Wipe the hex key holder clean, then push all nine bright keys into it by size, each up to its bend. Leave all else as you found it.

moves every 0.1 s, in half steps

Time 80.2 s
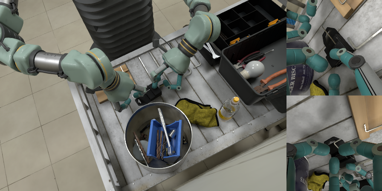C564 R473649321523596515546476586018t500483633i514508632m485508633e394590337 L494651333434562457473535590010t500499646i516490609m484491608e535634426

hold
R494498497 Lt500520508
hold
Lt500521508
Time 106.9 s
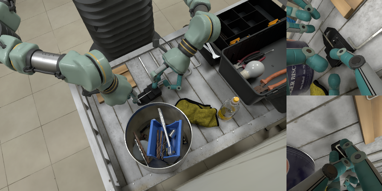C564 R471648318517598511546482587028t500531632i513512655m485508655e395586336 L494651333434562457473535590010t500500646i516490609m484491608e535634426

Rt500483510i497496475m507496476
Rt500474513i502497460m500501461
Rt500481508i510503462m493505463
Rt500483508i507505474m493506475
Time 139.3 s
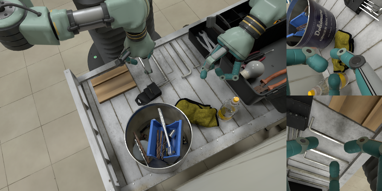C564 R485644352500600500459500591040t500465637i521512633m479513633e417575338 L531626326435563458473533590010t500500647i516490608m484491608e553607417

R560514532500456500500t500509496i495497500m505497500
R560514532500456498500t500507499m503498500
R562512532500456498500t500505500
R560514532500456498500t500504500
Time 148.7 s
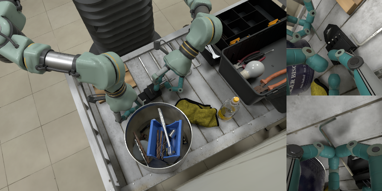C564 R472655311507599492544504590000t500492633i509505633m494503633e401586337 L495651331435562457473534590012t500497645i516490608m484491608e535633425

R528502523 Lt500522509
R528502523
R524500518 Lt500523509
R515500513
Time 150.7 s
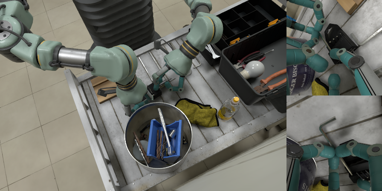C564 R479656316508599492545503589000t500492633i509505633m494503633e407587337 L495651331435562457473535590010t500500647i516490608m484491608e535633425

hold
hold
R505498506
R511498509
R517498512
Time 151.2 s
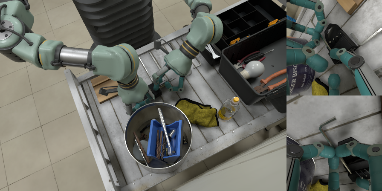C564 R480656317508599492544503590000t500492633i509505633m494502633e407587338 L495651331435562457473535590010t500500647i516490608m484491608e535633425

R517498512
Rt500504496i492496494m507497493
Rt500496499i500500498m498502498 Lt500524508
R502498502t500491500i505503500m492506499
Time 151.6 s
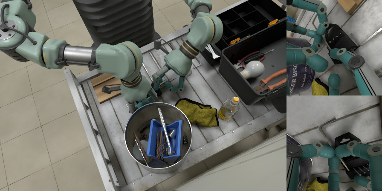C564 R482656318508599492545503589003t500490632i510505632m493503632e409587338 L495651331435562457473535590010t500500646i516490608m484491608e535633425

Rt500490501i506504501m491506500
Rt500494501i506504501m492505501
Ri503502500m496502501
Lt500523509
R500496500
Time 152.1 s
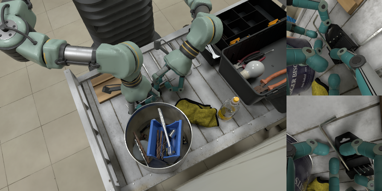C564 R482656318508599492545503589019t500483633i516509632m485509633e409587338 L495651331435562457473534590010t500500646i516490608m484491608e535633424

R500490500 Lt500522509
R496480500
R485470495502494500500
R468464485506488499500
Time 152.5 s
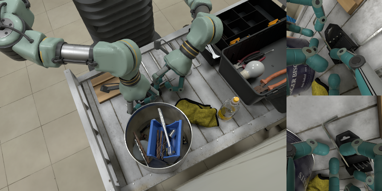C564 R481652318508599493543503590019t500483633i516509632m485509633e409586337 L495651331435562457473534590010t500500646i516490608m484491608e535633424

R445466473512480501500
R428472463514474501500
R430480465514474501500
R447488473512480501500
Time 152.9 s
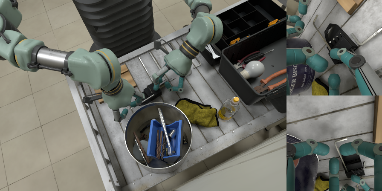C564 R470648312508600502529496595019t500483633i516509632m485509633e400581336 L495651331435562457473534590010t500500646i516490608m484491608e535633425

R471494487 Lt500522508
Lt500521508
R496498500500498500500
hold
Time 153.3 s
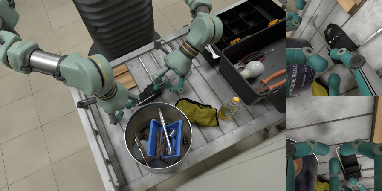C564 R467648311508600505526494596019t500483633i516509632m485509633e398580336 L495651331435562457473534590010t500500646i516490608m484491608e535633425

hold
Ri499500501
Rt500508503i498499505m503499502
Rt500524506i502503515m501499514
Rt500539502i497502519m499500520 Lt500521509
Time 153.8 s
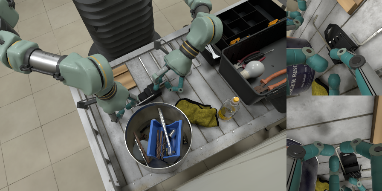C564 R467648311508600504526494596011t500498639i517511643m485509642e398580336 L495651331435562457473534590010t500500646i516490608m484491608e535633425

Rt500542492i497503516m500499517
Rt500526492 Lt500520509
Ri496499502
Ri495497499 Lt500521508
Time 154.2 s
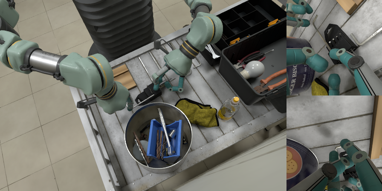C564 R467648311508600504526494596028t500531632i514513655m485508655e398580336 L495651331435562457473534590010t500499647i516490608m484491608e535633425

Rt500498502i495496496m503499497
Rt500489507i496495484m504498486
Rt500476514i499496467m501500468
Rt500474512i508501460m497502460
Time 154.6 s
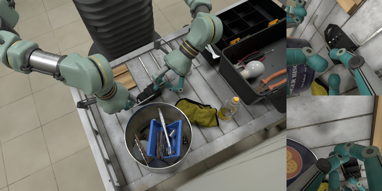C564 R467648311508600504526494596013t500521637i510504634m490504634e398580336 L495651331435562457473534590010t500499646i516490608m484491608e535633425

Rt500482508i509504470m493505472
Rt500486507i504505481
Rt500491504i503503497m497503493
Rt500495502i502501498
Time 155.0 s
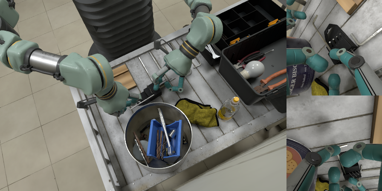C564 R467648311508600504526494596010t500502647i516509610m484509610e398580336 L495651331435562457473534590010t500499646i516490608m484491608e535633425

R500500502t500497501m499501497
R502510502 Lt500522508
R502522502500500502500
R502530502
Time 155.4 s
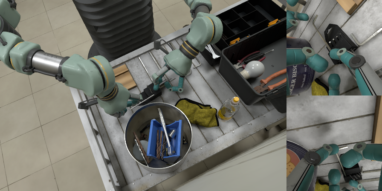C564 R467650311507600505526494596010t500501647i517509608m484509608e399581336 L495651331435562457473534590010t500500646i516490608m484491608e535633425

R502530504
R504520504502502498500
R507510505504504496500 Lt500521509
R515500511507508491500
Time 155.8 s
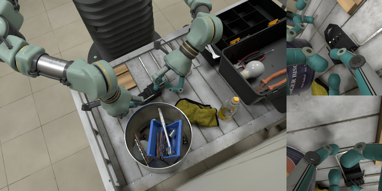C564 R468654311509599506527492596010t500501647i517509608m484509608e400584336 L495651331435562457473534590010t500500646i516490608m484491608e535633425

R522500516511510489500
R530500521515514484500
R537500524518516480500t500500499
R539498526518518478500
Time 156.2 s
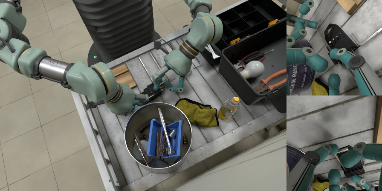C564 R474654315519597514534480592010t500499647i517509608m484509608e400588337 L495651331435562457473534590010t500500646i516490608m484491608e535633425

R539500526518518478500
R539500526518518480500
R537500524518516480500
R530498519515514484500t500502499
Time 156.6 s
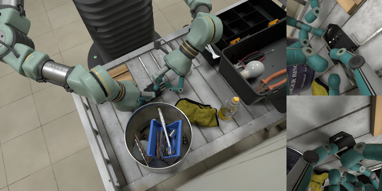C564 R481654320532592521540466585010t500499647i517509608m484510608e399593338 L495651331435562457473534590010t500500646i516490608m484491608e536633425

R520500514511510489500
R504506516504504496500
R490514519500500500500
R494512521500498500500 Lt500521508
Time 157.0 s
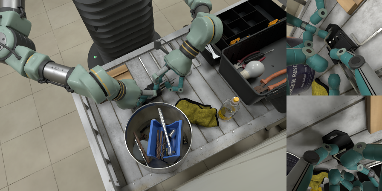C564 R481655322535591523542463583009t500500646i517509608m484509608e398596339 L495651331435562457473534590010t500500646i516490608m484491608e535633425

R504506518502500498500
R509492513
R505482510t500500501
R500476504
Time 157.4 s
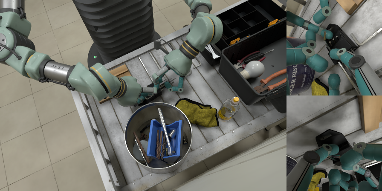C564 R482654325537590524541462583010t500500647i517509608m484510608e397597339 L495651331434562457473534590010t500500646i516490608m484491608e535633425

R498476498
R491484493498498502500
R485494487496496504500
R490498481496496504500
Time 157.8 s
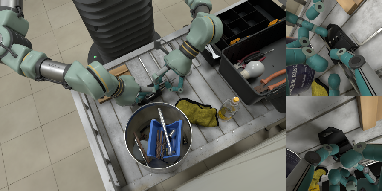C564 R481652323535591523541463584010t500500647i517509608m484510608e396595339 L495651331435562457473534590010t500500646i516490608m484491608e535633425

R502496478
R513494487500502500500
R516496498504504496500
R517498508504504496500
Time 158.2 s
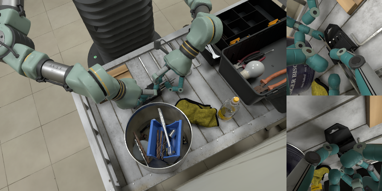C564 R483652321536590523541462583009t500500647i517509608m484510608e399594338 L495651331434562457473534590010t500500646i516490608m484491608e535633425

R517500510
R522500514t500500499
R524500516
R524498518
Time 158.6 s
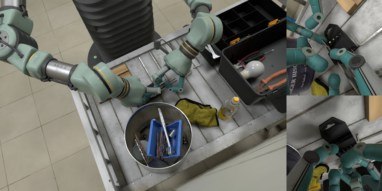C564 R486652323536590524541462583009t500500646i517509608m484510608e401595339 L495651331435562457473534590010t500500646i516490608m484491608e535633425

R522498516
R517498512 Lt500520509
R513498509
R509498505
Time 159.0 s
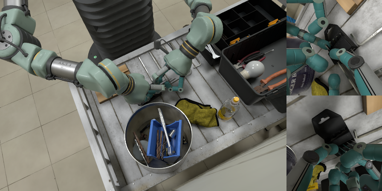C564 R489652325536590524541462583010t500499647i517509608m484510608e403595339 L495651331435562457473534590010t500499647i516490608m484491608e536633425

Rt500501500 Lt500521508
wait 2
R498498500t500502499
R494496499
R483488494497500506500
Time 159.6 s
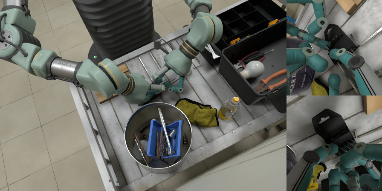C564 R489652325536590524541462583010t500499647i517509608m484510608e403595339 L495651331435562457473534590010t500499646i516490608m484491608e535633425

R473482491491500513500t500502499
R461474488486500520500t500501500 Lt500522508
R455472489483498526500t500500501
R451470489481498530500
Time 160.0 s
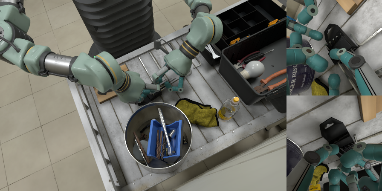C564 R483648323527595517544472585010t500501647i517509608m484510608e401589337 L495651331434562457473534590010t500500646i516490608m484491608e535633425

R453468491479496534500t500499500
R453470491479496534500
R457470490479496532500
R465478493485498526500 Lt500521508
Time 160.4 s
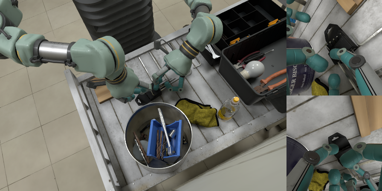C564 R474643320508600505546492588009t500500647i517509608m484510608e402579336 L495651331434562457473534590010t500500646i516490608m484491608e535633425

R476482496490500517500
R486490499495500509500
Lt500520509
R498498500
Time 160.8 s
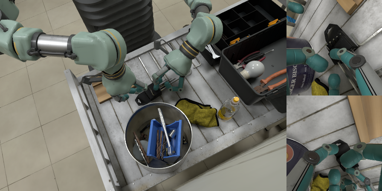C564 R470641320500600500546500589009t500500647i517509608m484510608e402575335 L495651331434562457473534590010t500500646i516490608m484491608e535633424

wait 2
Lt500521508
hold
Rt500488504i503502511m497502511
Rt500464509i517510531m482510531
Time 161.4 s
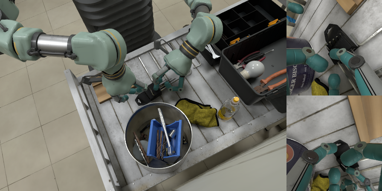C564 R470641319500600500546500589016t500493649i518510615m483510615e402575335 L495651331435562457473534590010t500499646i516490608m484491608e535633425

Rt500442506i540523538m459523538
Rt500438497i548528525m452528525
Ri534520508m466520508
Rt500474492i519511498m481511498
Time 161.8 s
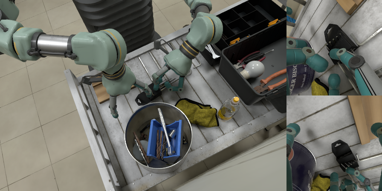C564 R470641319500600500546500589134t500427650i566538648m435538648e402575335 L495651331434562457473534590010t500499646i516490608m484491608e535633425

hold
Rm496502499
Rt500497499i501501500
Rt500499500
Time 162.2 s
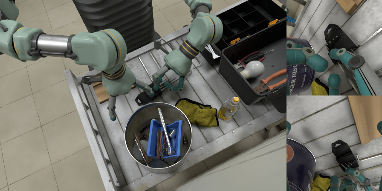C564 R470641319500600500546500589142t500417646i571541646m429541646e402575335 L495651331434562457473534590010t500499646i516490608m484491608e535633425

L498508504
Rt500501500 L498496502
Rt500501500 L498486504t500521508
L503476508t500518507
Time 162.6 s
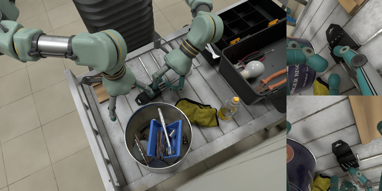C564 R470642319500600500546500589142t500418646i571541647m429541646e402575335 L495649331435563457473533590016t500509651i516490608m484491608e536632424

L518458516t500515505
Rt500504500i497498500m504498500 L537436524
R507494507500494502500t500512500i490494500m511494500 L562420532t500493498
R514492515500488502500t500512500i490494500m511494500 L582422536t500486495
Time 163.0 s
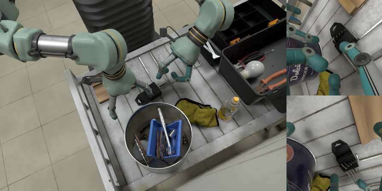C564 R471641320500600500544500590131t500426647i564537647m437537647e402575335 L502639335435563458473533590020t500516653i516490608m484491608e542628425

R529486525500476500500t500510500i491495500m510494500 L596428538t500485494
R538482536500468500500t500506500i491495500m510494500 L603432540t500487495
R549476543500460500500t500505500i490495500m510494500 L603434540t500492497
R551474545500458500500t500505500i491495500m510494500 L605434540
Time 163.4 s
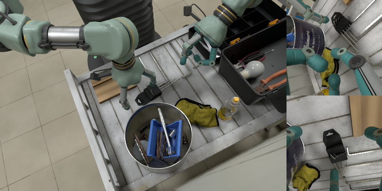C564 R478638326499600500526500597107t500435647i552531647m449530647e408573336 L521628342435563458473533591010t500501647i516490608m484491608e554621430

R551474545500456500500t500506500i491494500m510494500 L605436540
R551476545500456500500t500508500i491494500m510494500 L605436540
R551476547500456500500t500508500i490494500m510494498 L603436540e548444521
R551476547500456500500t500509500i490494497m510494494 L598438538
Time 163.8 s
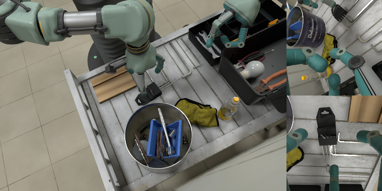C564 R487634334499600500499500600083t500445647i542524647m461522646e416569337 L539617349435563458473533591010t500500647i516490608m484491608e564611436

R549478545500456500500t500509500i490494493m510494490 L582450532
R551478545500456498500t500509500i490494489m511494489 L559462524
R551492545500456498500t500511495i490494489m510494492 L532478515
R551508547500456500500t500512491i490495493m509495496 L511488507
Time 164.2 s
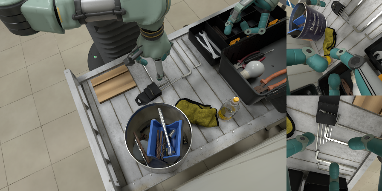C564 R497632342500600500472500596053t500458644i528516635m474515634e425566340 L550611353435563458473533591010t500500647i516490608m484491608e569604439

R553524549500456500500t500511488i491495496m508495498
R553534549500456500500t500512490i492496498
R555540549500456498500t500509494i495497499
R553542549500456500500t500507498
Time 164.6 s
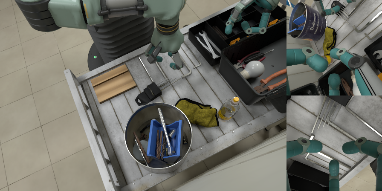C564 R506638350499600500447500585033t500472633i520511632m481511633e436569344 L550611353435563458473533591010t500500647i516490608m484491608e570603439

R555542551500456500500t500505500
R555540551500456500500t500505500
R553540549500456498500t500504500
R551538547500458498500t500499499i497498499m503498499
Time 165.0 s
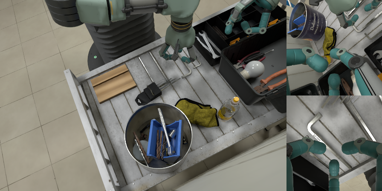C564 R516646359499600500427499568028t500477633i519511632m481511633e447573351 L550611353435563458473533591010t500500647i516490608m484491608e570603439

R542532538500466498500t500502500i499500500m501500500
R531522529500476500500t500502499i498499499m502499499
R516510516500486500500t500502500i501501500m499501500
hold
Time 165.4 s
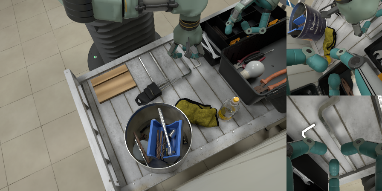C564 R522650363499600500417499556026t500478632i518510632m482510632e454576356 L550611353435563458473533591010t500500647i516490608m484491608e570603439

Ri501501501
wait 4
R496498500
R494498501
hold
